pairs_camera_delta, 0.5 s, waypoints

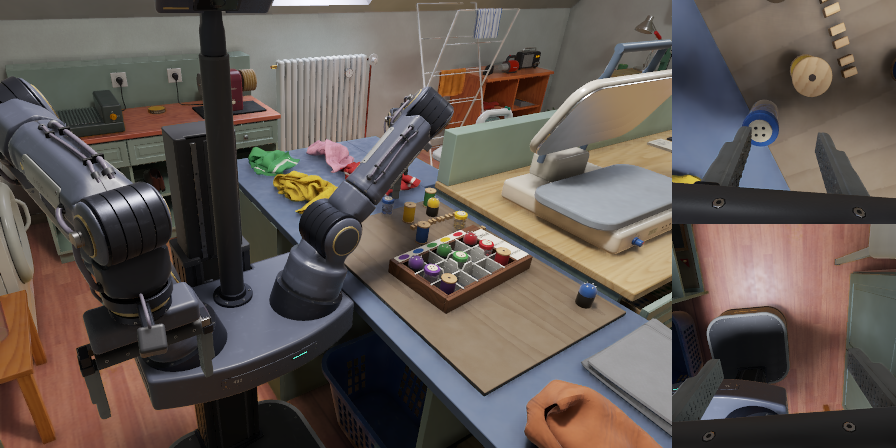R -215 193 574, -4 87 50, -84 24 -49, 110. L 180 -106 1485, -4 87 49, 8 49 -87, 56. Base. Camera 1598, 4 -87 -50

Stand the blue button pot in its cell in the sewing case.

L: position x=-11 y=-3 z=+26 rotation rx=+0.6 ry=-1.9 rz=-1.3 | base forward=+0 left=+0 turn_left=+0.0
